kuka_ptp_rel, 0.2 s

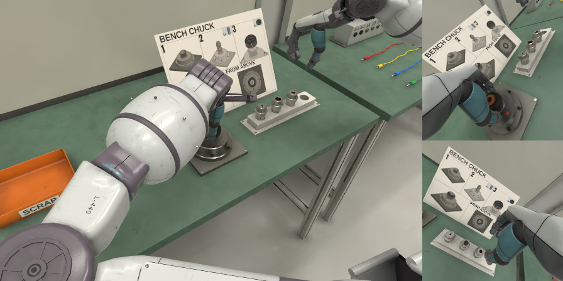R joints 135 40 -75 106 72 -86 54, 775 -68 211, 0 0 -100, 98 20 0, 45, tips 21 25 153, 30 91 155, 6 91 154. L joints 145 67 -102 119 78 -60 37, 713 255 88, 1 0 -100, -94 34 -1, 49, tips 20 -20 153, 30 -91 155, 5 -89 154. Torso joints 282. Camera 111 528 669, 66 -30 -69, -39 -92 3

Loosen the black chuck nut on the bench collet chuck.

R: GRIP(45.1)
L: PTP_REL {A1 -0.54, A2 -2.46, A3 0.91, A4 2.40, A5 -8.00, A6 -10.13, A7 21.57}
L: GRIP(34.5)
